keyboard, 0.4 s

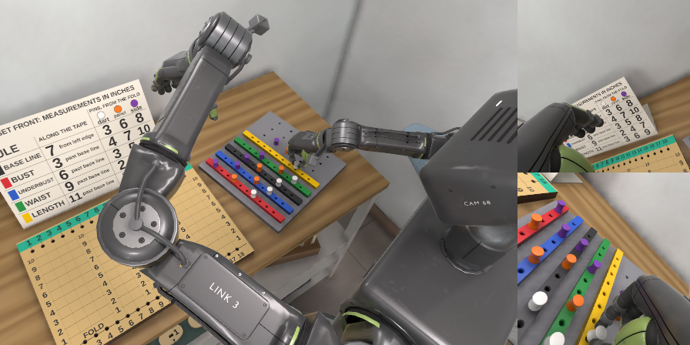R 178 932 723, 0 100 1, -74 0 68, 1, tips 15 35 124, 17 57 125, 6 45 63, -10 43 56, -22 41 51. L -92 558 581, 0 100 0, 74 0 -67, 96, tips 15 12 123, 21 -106 124, 4 -106 125, -13 -107 122, -28 -104 102. Base. Camera 988, 6 81 59, 100 -7 0

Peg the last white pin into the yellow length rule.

R> d1 f14 x1
